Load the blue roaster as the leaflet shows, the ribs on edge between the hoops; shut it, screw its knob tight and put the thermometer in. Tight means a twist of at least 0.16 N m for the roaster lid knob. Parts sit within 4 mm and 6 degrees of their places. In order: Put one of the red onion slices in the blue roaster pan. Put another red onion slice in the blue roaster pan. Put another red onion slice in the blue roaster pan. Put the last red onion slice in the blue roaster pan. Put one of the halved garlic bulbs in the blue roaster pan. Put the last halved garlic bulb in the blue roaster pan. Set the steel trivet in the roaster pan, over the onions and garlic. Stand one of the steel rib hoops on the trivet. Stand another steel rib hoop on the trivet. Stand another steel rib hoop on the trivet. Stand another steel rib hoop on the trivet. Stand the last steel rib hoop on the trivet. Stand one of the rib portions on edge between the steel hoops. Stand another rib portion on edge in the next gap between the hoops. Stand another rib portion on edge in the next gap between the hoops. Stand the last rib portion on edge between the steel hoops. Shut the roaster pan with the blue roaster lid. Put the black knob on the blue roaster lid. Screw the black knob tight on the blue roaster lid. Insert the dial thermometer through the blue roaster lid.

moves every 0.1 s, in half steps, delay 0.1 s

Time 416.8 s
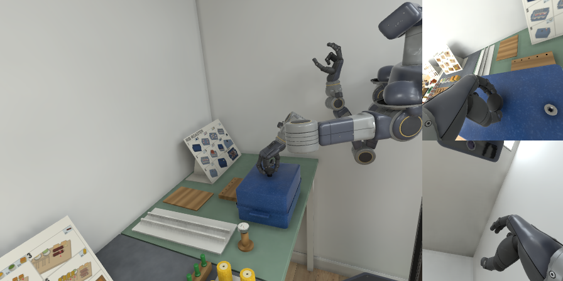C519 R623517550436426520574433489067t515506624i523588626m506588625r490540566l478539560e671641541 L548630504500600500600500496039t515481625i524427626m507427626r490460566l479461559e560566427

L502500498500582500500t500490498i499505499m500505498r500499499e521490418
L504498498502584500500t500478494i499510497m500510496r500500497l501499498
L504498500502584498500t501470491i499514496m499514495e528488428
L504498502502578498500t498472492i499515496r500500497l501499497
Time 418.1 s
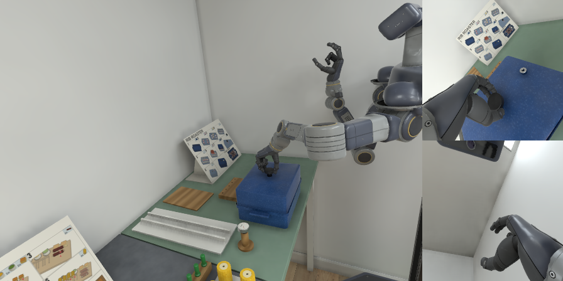C519 R623517549436426520574433489067t515506624i523588626m506588625r490540566l478539560e670642542 L547630504499600500567500426038t522480624i524426626m504428625r491460560l479460554e567563407

L504478500t500504500i500496500m500497500e500484504
L502462498t497511500i500489500m501488500r500500502l500500502e502474500
L499456494t495512500i500489500m501487500l501501503e507470495
L495458487t495509500m502490500r500500502l500501504
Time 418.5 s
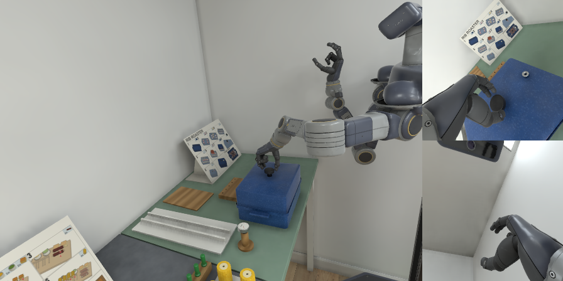C519 R623517550436426521574433489067t515506624i523588626m506588625r490540566l478539560e671641541 L548624504500600500569500427054t521488625i524418626m505419625r491460561l478460556e568559406

L485464472500502500500t496504500r500500502l500500502
L474472457500504500500r500500502l500500502
L462484436500506500500r500500502
L454494419500508500500t499500500e540510440
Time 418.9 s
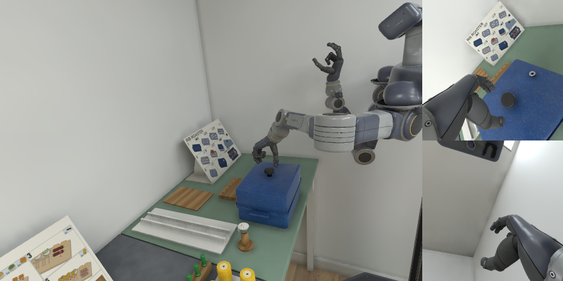C519 R623517550436426520574433489067t515506624i523588626m506588625r490540566l478539560e671641542 L543617497500600500567500426066t516494625i524413626m506413625r491460564l479461559e573557397

L449498410500508500500r499500502e544514440
L445500408500508500500e542524448
L445500408500508500500e539530456
L447500410500508500500e532530467
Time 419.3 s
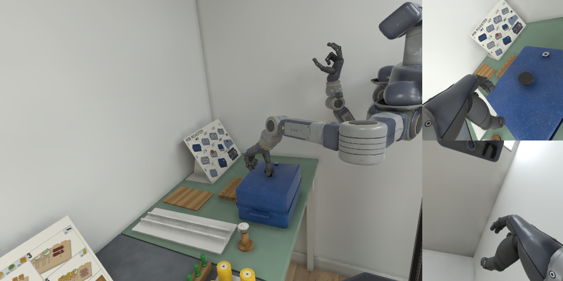C519 R623517549436426520574433489067t515506624i523588626m506588625r490540566l478539560e671641541 L530617476500600500563500422066t515494625i524413626m506413625r490460566l479461560e583562385

L450504416500508500500
L455512425498508500500
L461528432498508502500
L464542438500506502500e509540495
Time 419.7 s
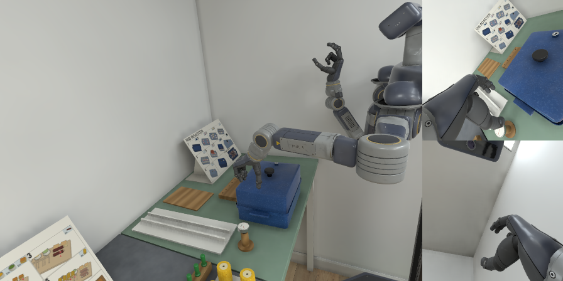C519 R623517549436426520573433489067t515506624i523588626m506588625r490540566l478539560e671641541 L519619458500600500558500419066t515494625i524413626m506413625r490460566l479461560e588571380

L469556447500506500500e504540500
L475564453e502542504
L480560464498504502500e499538506
L485550472e499530506
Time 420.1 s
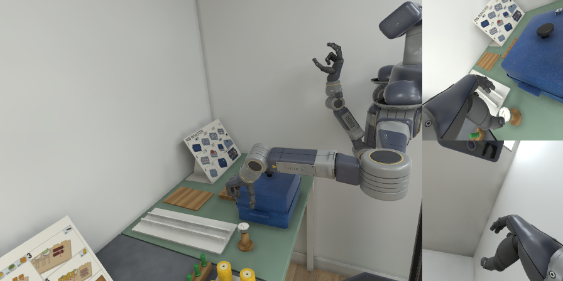C519 R623517549436426520573433489067t515506624i523588626m506588625r490540566l478539560e671641541 L512632446500600501555500416066t515494625i524413626m506413625r490460566l479461560e588579381

L493540485e499524506
L499532494e497516506
L502516500500500500500e498508504
L504502500e500508502
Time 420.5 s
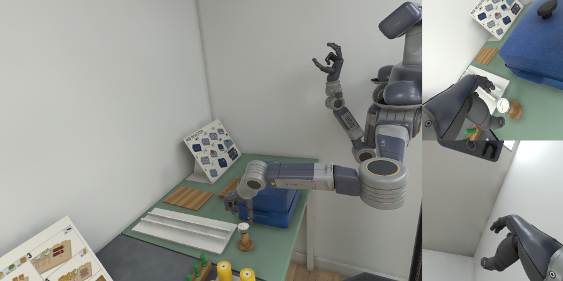C519 R623517549436426520573433489067t515506624i523588626m506588625r490540566l478539560e671641541 L510641443500600500554500416066t515494625i524413626m506413625r490460566l479461560e588583382

Le498502502
hold
hold
hold
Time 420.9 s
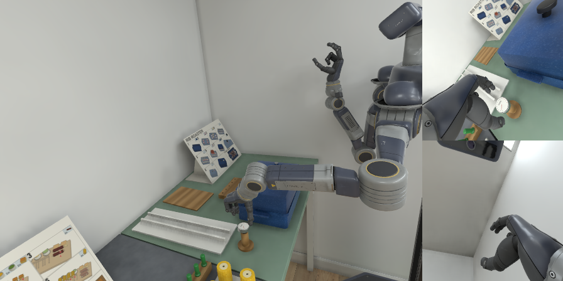C519 R623517549436426520574433489067t515506624i523588626m506588625r490540566l478539560e671641541 L510641443500600500554500416066t515494625i524413626m506413625r490460566l479461560e589584381

hold
hold
hold
L504496500
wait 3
L502514502
L502530502
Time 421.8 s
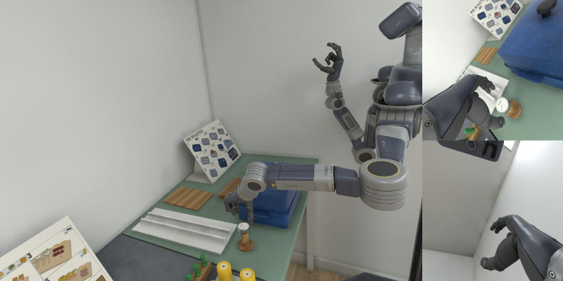C519 R623517549436426520574433489067t515506624i523588626m506588625r490540566l478539560e671641541 L510642443500600500554500416066t515494625i524413626m506413625r490460566l479461560e589584382

L504536502
L504536502
L504532502500502502500
L504524500
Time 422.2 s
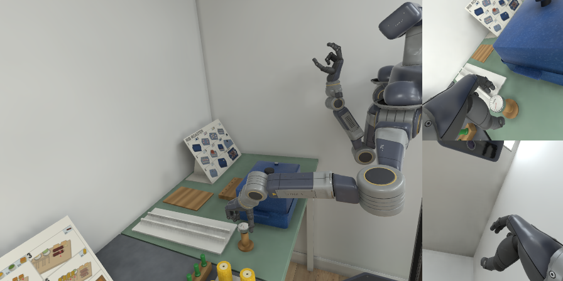C519 R623517549436426520573433489067t515506624i523588626m506588625r490540566l478539560e671641541 L510651444500600500553500415066t515494625i524413626m506413625r490460566l479461560e589589383

L502512500
L502502500
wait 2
Lt500496500i500504500m500504500
Lt500495500m500505500
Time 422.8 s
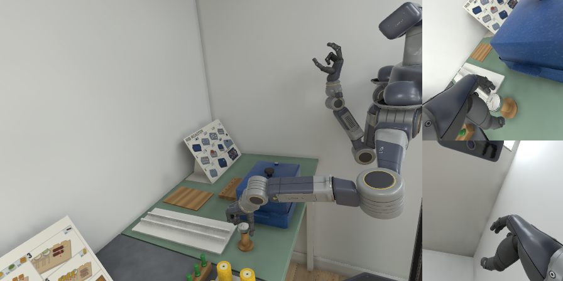C519 R623517549436426520574433489067t515506624i523588626m506588625r490540566l478539560e671641541 L510653443499600500553500415066t515494625i524413626m506413625r490460566l479461560e589591383

Li500504500m500505500
Lt500496500i500505500m500505500
Lt500496500i500505500m500505500
Lt500496500i500505500m500505500
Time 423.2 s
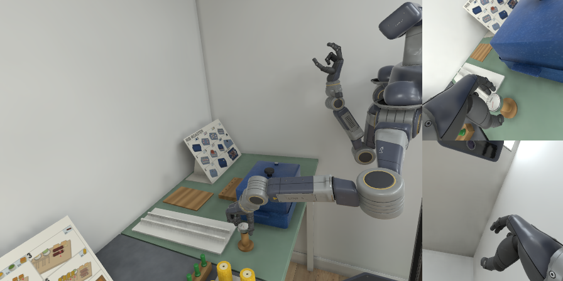C519 R623517549436426520574433489067t515506624i523588626m506588625r490540566l478539560e671641541 L510653443499600500553500415054t515488625i524419626m506420625r490460566l479461560e589591383

Lt500496500i500505500m500505500
Lt500496500i500505500m500505500
Lt500496500i500506500m500505500
Lt500496500i500506500m500505500
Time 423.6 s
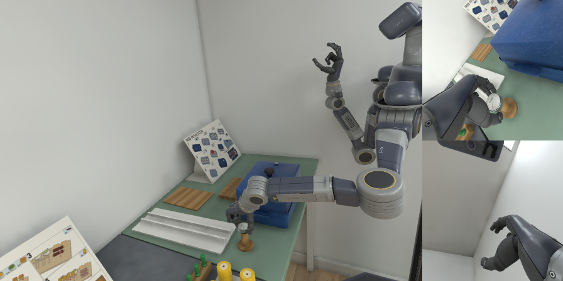C519 R623517549436426520574433489067t515506624i523588626m506588625r490540566l478539560e671641541 L510652443499600500553500415043t515484625i524425626m506426625r490460566l479461560e589591383

Lt500496500i500506500m500505500
Lt500499500i500501500m500501500
Lt500492499i499503499m500503499r500499499l500500499
Lt501485497i499506498m500506497r500500497l501500497
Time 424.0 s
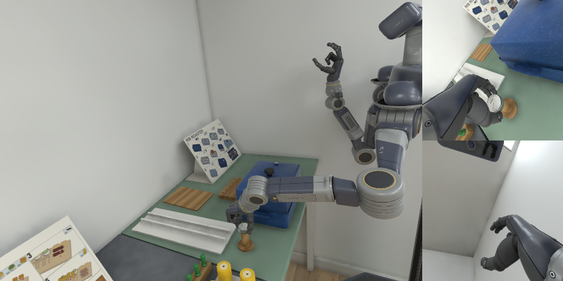C519 R623517549436426520574433489067t515506624i523588626m506588625r490540566l478539560e671641541 L510652444499600500553500415039t515483625i524429626m506429626r490460566l478461560e589591383

Lt501481496i499509498m500508497
Lr500500497l501499497
Lt501482496i499510498m500509497r500500497l501500497
Lr500500497l501500498
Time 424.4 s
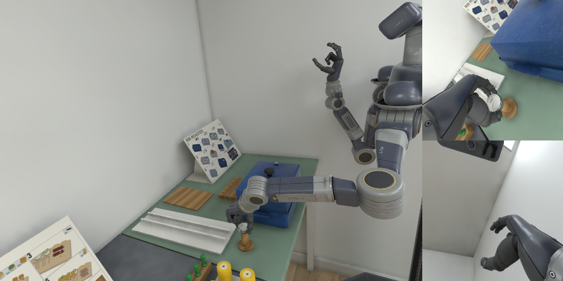C519 R623517549436426520574433489067t515506624i523588626m506588625r490540566l478539560e671641541 L510653443499600500553500415037t515481624i524430625m506429625r490460562l479460556e589591383

Lr500500497l500500498
hold
Lr500499497l500500498
hold
Ll500499498
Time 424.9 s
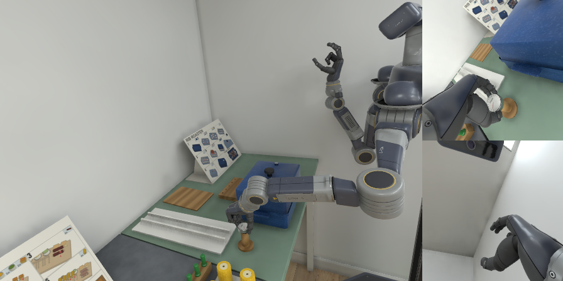C519 R623517549436426520574433489067t515506624i523588626m506588625r490540566l478539560e671641541 L510653443499600500553500415037t515481624i524430625m507429625r490460558l479460553e589591383

L502484500e494486499
L502468500r500499499e494476495
L504454500
L504444502r500499499l500499499
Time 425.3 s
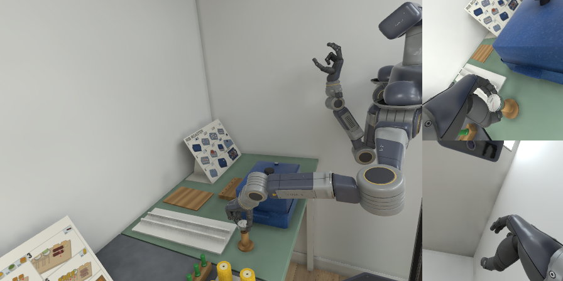C519 R623517549436426520573433489067t515506624i523588626m506588625r490540566l478539560e671641541 L510647443499600500553500415037t515481624i524430625m507429625r490459557l478459552e589587382

L502438502
L502440500
L504448500t502482497r499498499e496468496
L506456503
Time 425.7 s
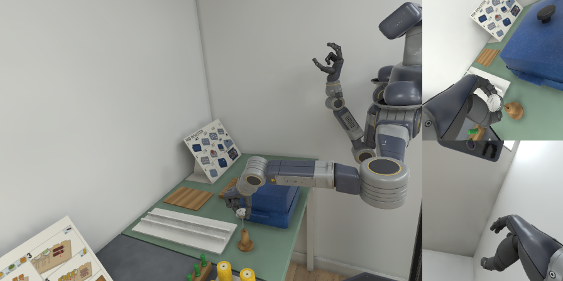C519 R623517549436426520574433489067t515506624i523588626m506588625r490540566l478539560e671641541 L510634444499600500553500415037t515481624i524430625m507429625r490458556l478458551e589580381

L509460509
L512458517
L515450526
L521442532e496464500
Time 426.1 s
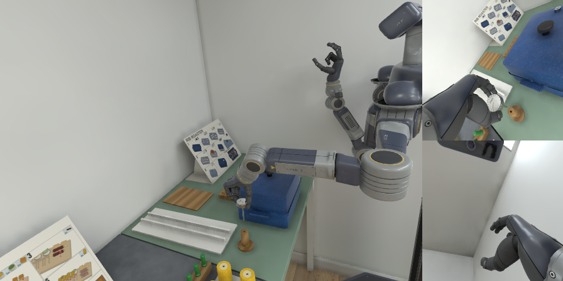C519 R623517549436426520574433489067t515506624i523588626m506588625r490540566l478539560e671641541 L512625447499600500553500415037t515481625i524430625m507429625r489457556l478458551e588575380

L528430541e492454503
L531422549e489452509
Re498502502 L535424554e489452511
L536432556500500498500e489452513
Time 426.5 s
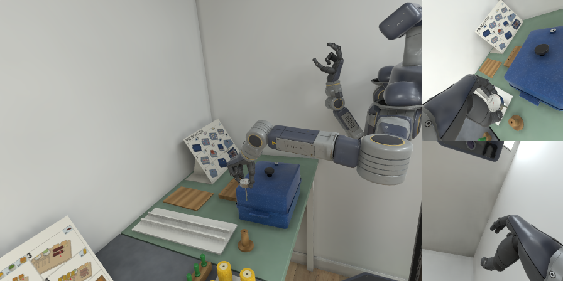C519 R623517549436426520574433489067t515506624i523588626m506588625r490540566l478539560e671641542 L518609457499600500553500415037t515481625i524430625m507429625r489457556l478458551e587564381

L540446562e484458518
L543460571e482464522
L546474577e479466526
L550488580e475474532
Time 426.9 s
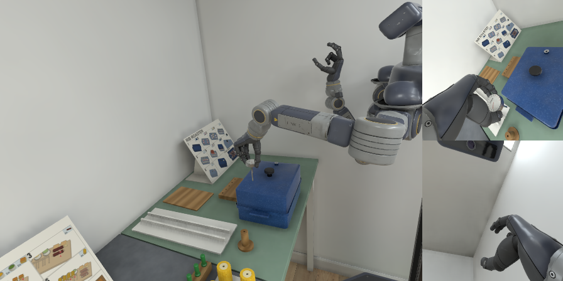C519 R623517549436426520574433489067t515506624i523588626m506588625r490540566l478539560e671641541 L527600473500600500553500415037t515481625i524430625m507429625r489457556l478458551e583555386

L552496584e466500535
L555498588e457518544
L555498590e454514554
L555498590e453512562
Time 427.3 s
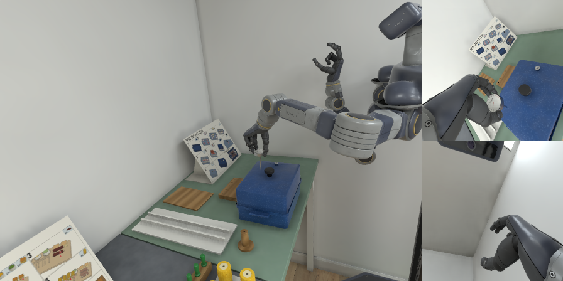C519 R623517549436426520573433489067t515506624i523588626m506588625r490540566l478539560e671641541 L539599492500600500553500415037t515481625i524430625m507429625r489457556l478458551e575556395

L555498588e455514568
L555498588e460498572
L555498590e466482579
L555500588e471476585
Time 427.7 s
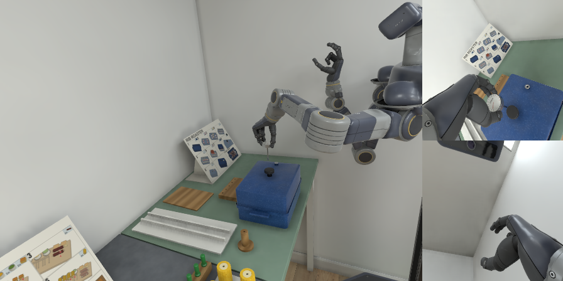C519 R623517549436426520574433489067t515506624i523588626m506588625r490540566l478539560e671641542 L550599512500600500553500415037t515481625i524430625m507429625r489457556l478458551e566556411

L550502578
L543510567
L531524547
L521536528
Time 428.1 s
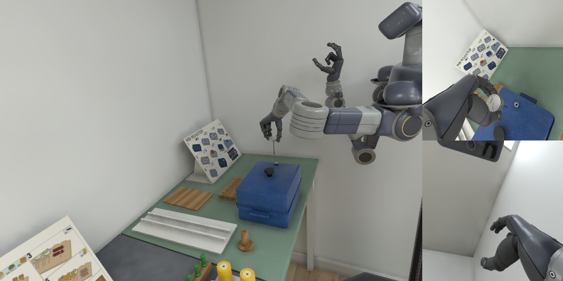C519 R623517550436426521574433489067t515506624i523588626m506588625r490540566l478539560e671641541 L560602527500600500553500415037t515481625i524430625m507429625r489457556l478458551e562554426

L511536513
L506530505t503481496m499509498e497510508
L504516500
hold
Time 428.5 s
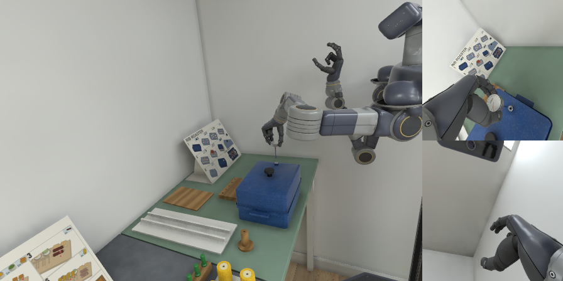C519 R623517550436426520574433489067t515506624i523588626m506588625r490540566l478539560e671641541 L561609529500600500553500415037t517481625i524430625m506430625r489457556l478458551e561556429

hold
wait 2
Lt500481496m500508498
L500500496
hold
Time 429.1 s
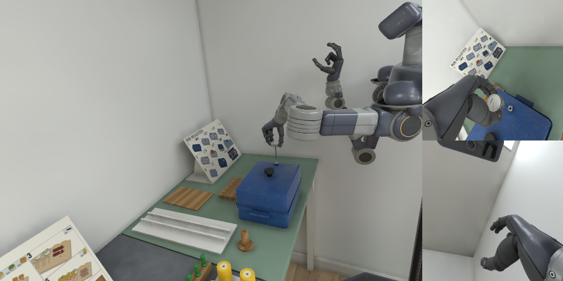C519 R623517550436426520574433489067t515506624i523588626m506588625r490540566l478539560e671641541 L561609529500600500553500415037t516481625i524430625m506430626r489457556l478458551e561556428

hold
hold
L504510502
L506522503
L506522501
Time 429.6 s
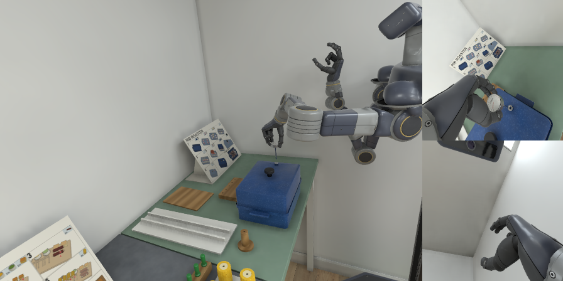C519 R623517550436426520574433489067t515506624i523588626m506588625r490540566l478539560e671641541 L561611529500600500553500415037t516481625i524430625m506430626r489457556l478458551e561558429

L504516500
L504514500
L504512500
L502508498
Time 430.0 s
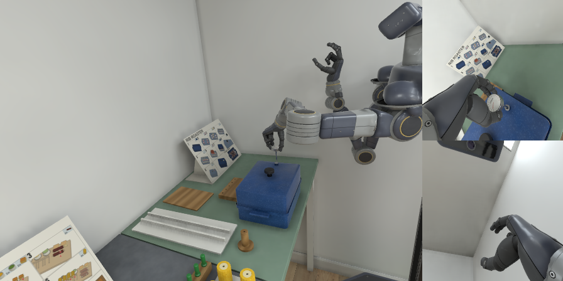C519 R623517550436426520574433489067t515506624i523588626m506588625r490540566l478539560e671641541 L561615529500600500553500415037t516481625i524430625m506430626r489457556l478458551e560560429

L502502498
hold
hold
L502516500
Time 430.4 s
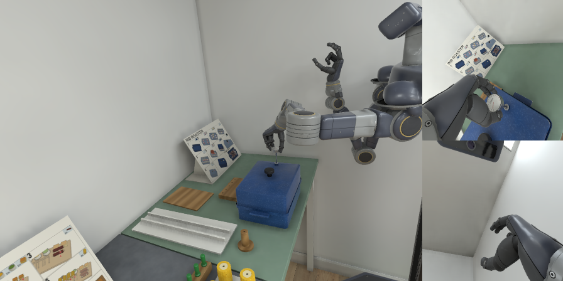C519 R623517550436426520574433489067t515506624i523588626m506588625r490540566l478539560e671641541 L561616529500600500553500415037t516481625i524430625m506429626r489457556l478458551e560560429

L502534500e498514504
L502544500e498520504
L500546500e498526502
L502544500e498528502
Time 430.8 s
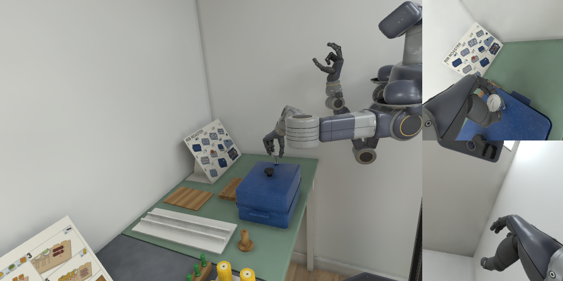C519 R623517550436426520574433489067t515506624i523588626m506588625r490540566l478539560e672641541 L561625529500600500553500415037t516481625i524430625m506429626r489457556l478458551e560565430

L502538500e499522506
L502526500
L502516498
L502506498
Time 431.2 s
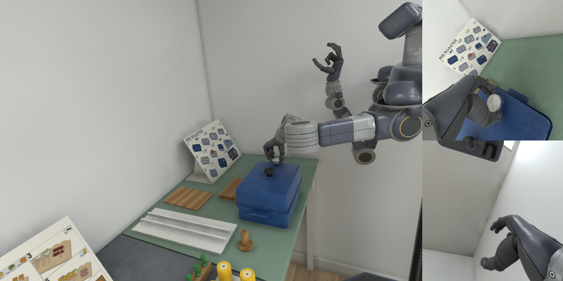C519 R623517550436426520574433489067t515506624i523588626m506588625r490540566l478539560e671641541 L561632529500600500553500415037t516481625i524430625m506430626r489457556l478458551e560569430

L502502498500498502500
hold
L502502498500500500500
Lt501486498i499507499m500507498
Lt500495499i500502499m500502499
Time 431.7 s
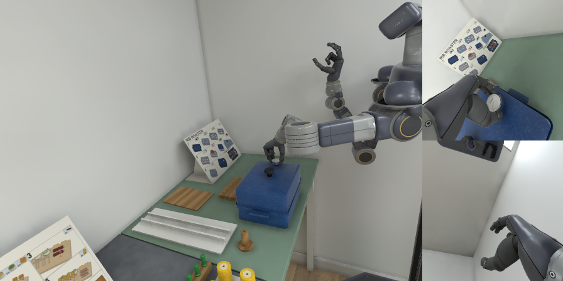C519 R623517550436426520574433489067t515506624i523588626m506588625r490540566l478539560e671641541 L561632529500600500554500416037t515482625i524429626m506429626r489457556l478458551e560569430

Lt500501500i500499500m500499500
Lt500502500i500498500m500498500
Lt500503500i500497500m500497500
Lt500504500i500496500m500496500
Lt500510500i500488500m500487500r500502504l501501504
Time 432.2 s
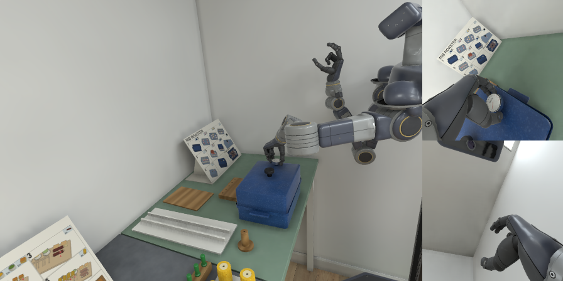C519 R623517550436426520574433489067t515506624i523588626m506588625r490540566l478539560e671641541 L561632529500600500554500416044t515485624i524426625m506426626r489457556l478458551e560569430

Lt500509500i500487500m500487500l500501503
L502498500r500502507l501502506
Li499496500r500500504l500500503
Lr500500504l500500503
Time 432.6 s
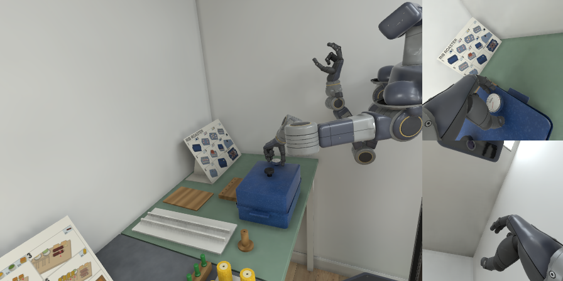C519 R623517550436426520574433489067t515506624i523588626m506588625r490540566l478539560e671641541 L561632529500600500554500416066t515494625i524413626m506413626r490459562l478460556e560569430

Ll500500502
Lr500500502
Ll501500501
L502496498r500501501l501500501
L502480498
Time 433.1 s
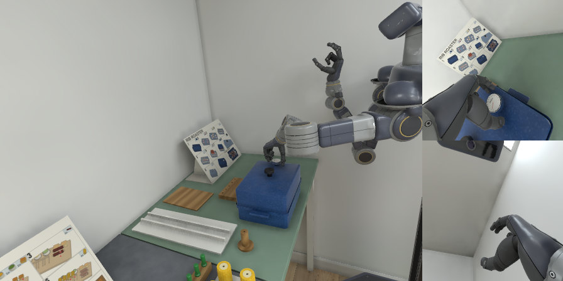C519 R623517550436426520574433489067t515506624i523588626m506588625r490540566l478539560e671641541 L561632529500600500554500416066t515494624i523413626m506413626r490459565l478460559e560569430

L502462498r500501501l500501501
L504450498e502470502
L508448499e502464500
L515448493
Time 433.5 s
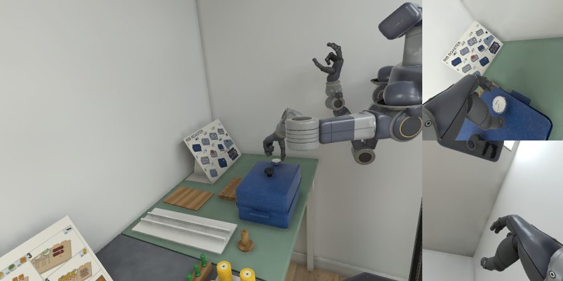C519 R623517550436426520574433489067t515506624i523588626m506588625r490540566l478539560e671641542 L561622529500600500554500416066t515494624i523413626m506413626r490460566l478461560e560563429

L523450488l501500500
L534450481
L543444476
L551434471e510456481
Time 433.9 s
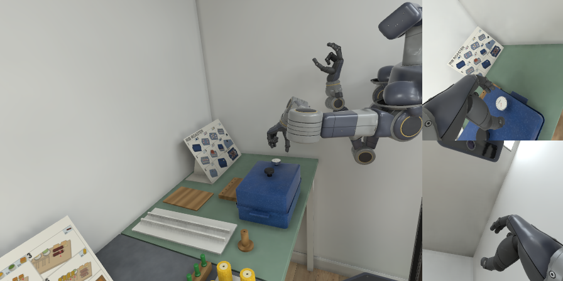C519 R623517550436426520574433489067t515506624i523588626m506588625r490540566l478539560e671641542 L568610525499600500554501416066t515494624i523413626m506413626r490460566l479461560e561557426

L560428468e512454483
L557434470e505484490
L549442475e500502498
L534456481e498510504
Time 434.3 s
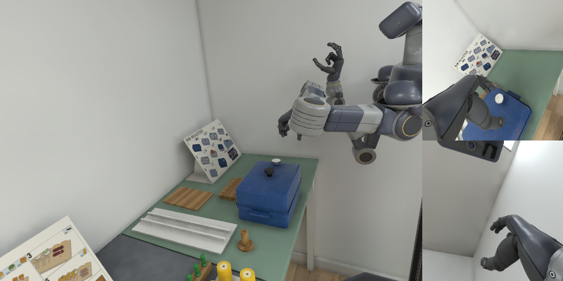C519 R623517550436426520574433489067t515506624i523588626m506588625r490540566l478539560e671641541 L580596519499600501554501416066t515494624i523413626m506413626r490460566l479461560e563551424

L523472488e495516510
L515486493e495514508
hold
hold
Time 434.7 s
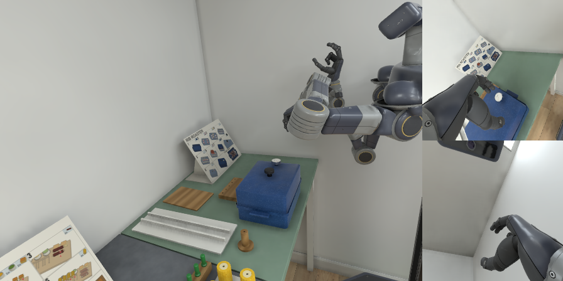C519 R623517550436426520574433489067t515506624i523588626m506588625r490540566l478539560e671641541 L583592517500600500554501416066t515494624i523413626m506413626r490460566l479461560e562553425

L502500500
hold
hold
hold
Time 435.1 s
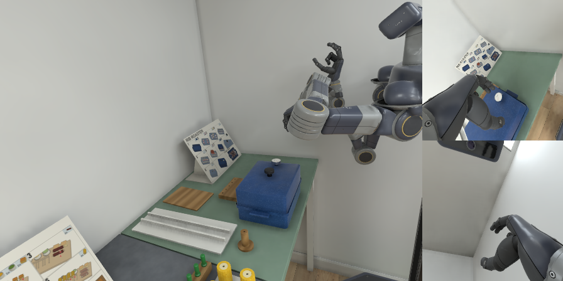C519 R623517550436426520574433489067t515506624i523588626m506588625r490540566l478539560e671641541 L583592517500600500554500416066t515494624i523413626m506413626r490460566l479461560e562553425

hold
hold
hold
hold
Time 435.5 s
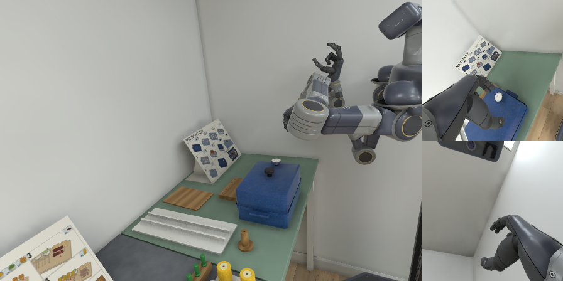C519 R623517550436426520574433489067t515506624i523588626m506588625r490540566l478539560e671641541 L583592517500600500554500416066t515494624i523413626m506413626r490460566l479461560e562553425

done
